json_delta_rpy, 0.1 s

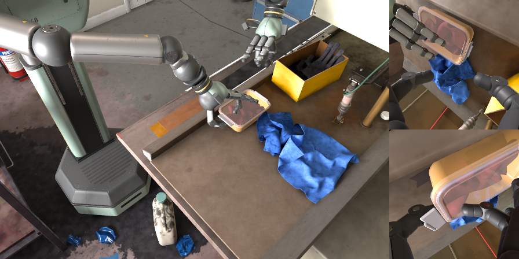R 684 286 44, 53 37 -76, 4 88 46, 24, tips 0 -25 128, 23 83 143, 0 17 127, -23 84 143. L 643 451 141, 35 -51 -79, -11 81 -57, 53, tips 0 36 132, 23 -102 130, 0 -34 134, -23 -102 130. Camera 1087 -222 789, -47 40 -78, 65 76 0

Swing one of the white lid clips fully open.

{"right": {"position": {"x": 0.8, "y": 1.4, "z": 2.4}, "rotation": {"roll": 0.4, "pitch": -0.3, "yaw": -0.1}, "grip": 0.00, "thumb": {"thumb_x": 0.0, "thumb_y": 1.8, "thumb_z": -1.3}}, "left": {"position": {"x": 0.0, "y": 0.1, "z": 0.0}}}
